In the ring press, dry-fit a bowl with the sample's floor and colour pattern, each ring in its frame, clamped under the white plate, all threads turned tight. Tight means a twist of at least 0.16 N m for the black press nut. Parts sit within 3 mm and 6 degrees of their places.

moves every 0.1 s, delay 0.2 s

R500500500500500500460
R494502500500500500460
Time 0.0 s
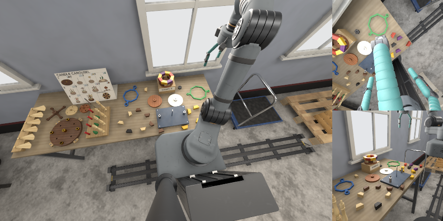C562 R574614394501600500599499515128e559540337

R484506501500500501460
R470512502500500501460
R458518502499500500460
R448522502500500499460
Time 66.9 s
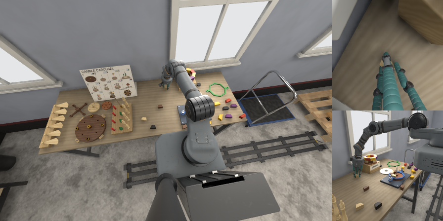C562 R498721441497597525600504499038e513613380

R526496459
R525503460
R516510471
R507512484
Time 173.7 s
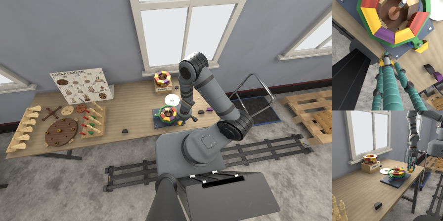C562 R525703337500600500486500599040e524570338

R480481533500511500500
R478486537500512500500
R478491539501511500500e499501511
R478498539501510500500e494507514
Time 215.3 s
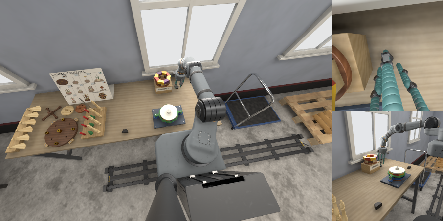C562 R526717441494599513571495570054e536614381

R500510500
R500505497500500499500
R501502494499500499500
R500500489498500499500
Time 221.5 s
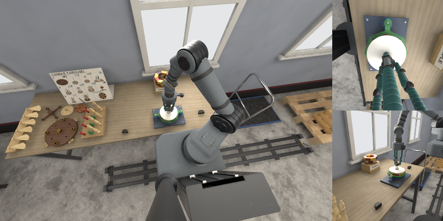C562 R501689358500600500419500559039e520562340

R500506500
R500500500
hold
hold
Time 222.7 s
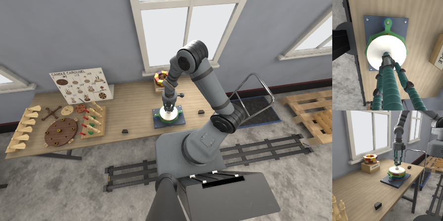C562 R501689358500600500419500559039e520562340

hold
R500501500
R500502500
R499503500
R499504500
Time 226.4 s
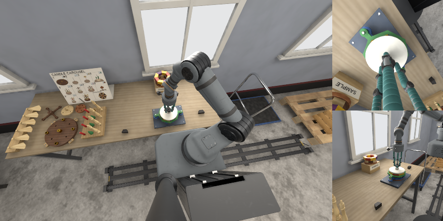C562 R501693358500600500516500401040e523570335

R500502500499521500500
R500502500500534500500
R500502500500544499500
R500502500500531500500
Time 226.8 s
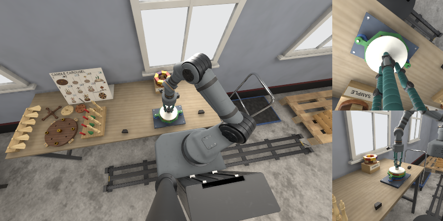C562 R501693358500600500480500402040e524570334

R499502500500512500500
hold
hold
R500500500
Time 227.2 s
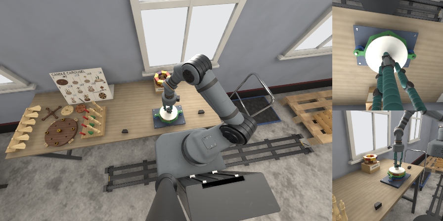C562 R501693358500600500446500416040e524571334

hold
hold
hold
R500501500500492500510
R500502500500481500507
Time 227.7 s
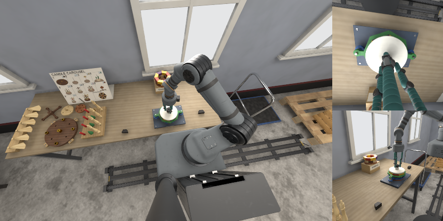C562 R501693358500600500446500416040e525571333

R500502500499465500500
R500501500499452500500
R501500500500446500500
R500500500500445500500
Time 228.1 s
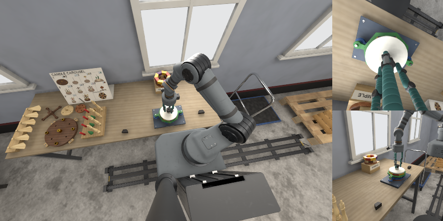C562 R501693358500600500482500402047e524571335

R500500500500445500500
R500500501500445501500
R500500500500445501500
R500499499500445500500e498498501
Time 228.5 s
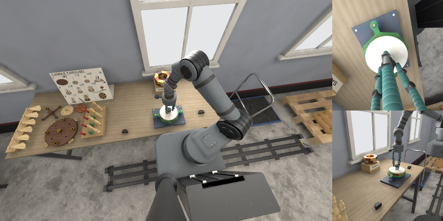C562 R501694358500600500561500420047e522569337

R501500500500445500500
R500500500500445500500
R500500500500445500500
R500500500500445500500
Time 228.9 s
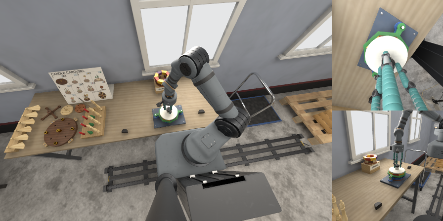C562 R501692358500600500600500491047e522567338

R500500500500446500500
R500500500500445500500
R500500500500445500500
R500500500500445500500e498499501
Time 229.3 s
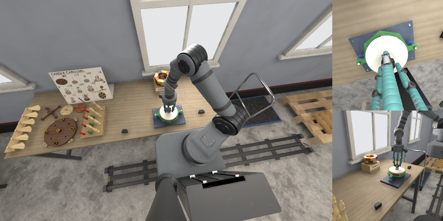C562 R501692358500600500574500567047e520565340

R500500500500445500500
R500500500500445500500
R500500500500445500500
R500500500500445500500
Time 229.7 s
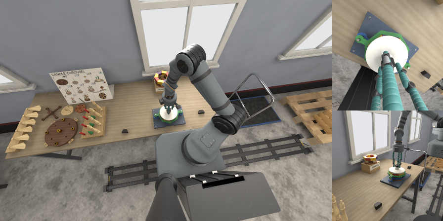C562 R501693358500600500499500600047e519566341

R500500500500445500500
R500500500500445500500
R500500500500445500500
R500500500500451500487
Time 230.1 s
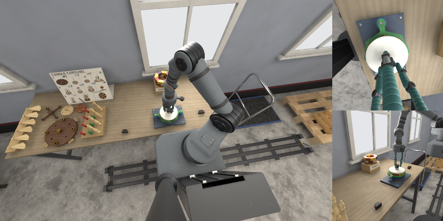C562 R501693358499600500426499567047e518565342

R500500500500477499500
R501500500500507499500
R500500500500533500500
R501500500500549500500
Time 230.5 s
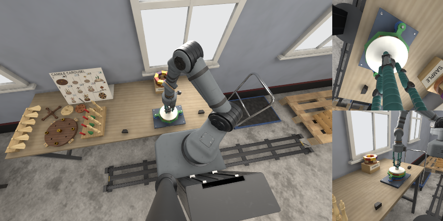C562 R501693358500600500403500523040e517565343

R501500500500555500500
R501500500500556500500
R501501500500556499500
R501501500500556499500
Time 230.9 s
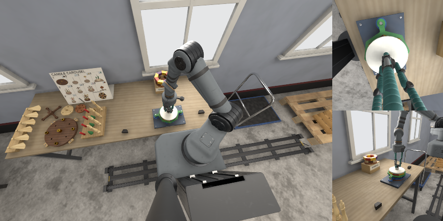C562 R501693358500600500442500581038e517565343

R501501500500556499500
R501501500500556499500
R501501500500556499500
R501501500500556499500
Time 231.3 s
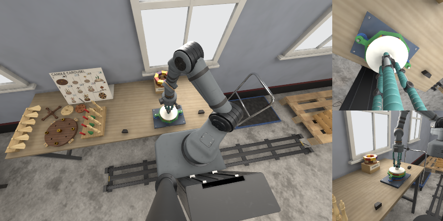C562 R501693358500600500522500598038e517565343

R501501500500556499500
R501501500500556499500
R501501500500556499500
R501501500500556499500
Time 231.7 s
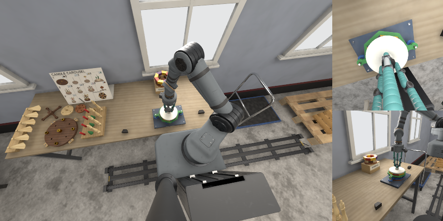C562 R501693358500600500588500548038e518565342

R501501500500556499500
R501501500500556499500
R501501500500556500500
R501501500500556500500e517513481
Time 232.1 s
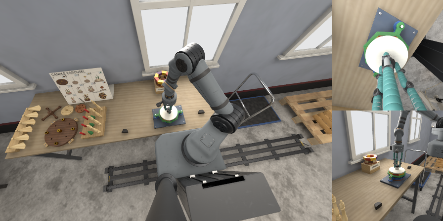C562 R501693358500600500594500467038e518565342

R501501500499556499500
R501501500500556500500
R500501500500556500500e506504492
R500501500500556500500
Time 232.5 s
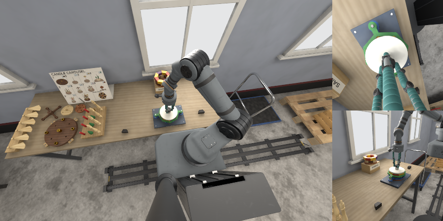C562 R501693358500600500538500407038e522569338

R501501500501556500500
R500501500500552499500
R500501500500532499500
R500501500500511500500
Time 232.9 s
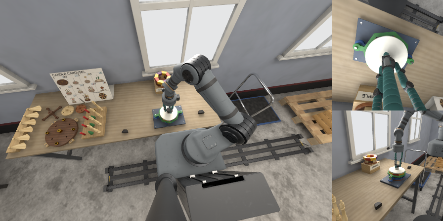C562 R501694358499600500465500406038e524572335

R500501500500502500500
hold
hold
R501501500500491500510
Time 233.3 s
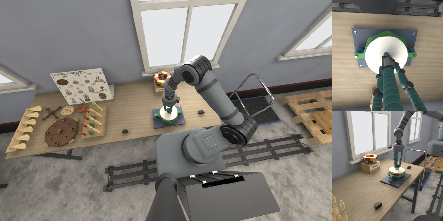C562 R501694358500600500440500420038e525572334

R501501500500480500509
R500501500500465500500
R499499501500451500500
R499499501500445500500
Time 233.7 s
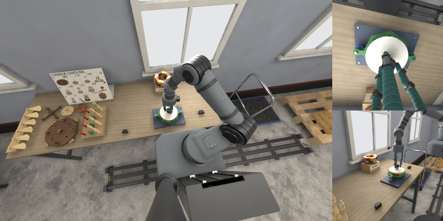C562 R502695358500600500457500410047e524572334

R500500500500444500500
R501500500500444500500
R500500500500444500500e498497502
R500500500500444500500
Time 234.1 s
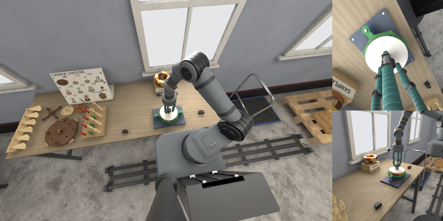C562 R501695358500600500537500407047e523570336

R500499500500444500500
R500499500500445500500
R500500500499445500500
R500500500499444500500
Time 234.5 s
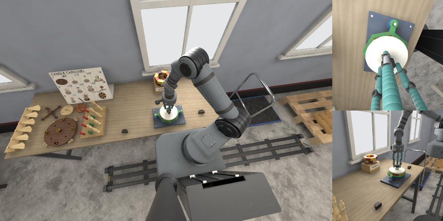C562 R501692358500600500594500466047e522567338

R500501500500444500500e498499501
R500501500500444500500
R500500500500444500500
R500500500499444500500
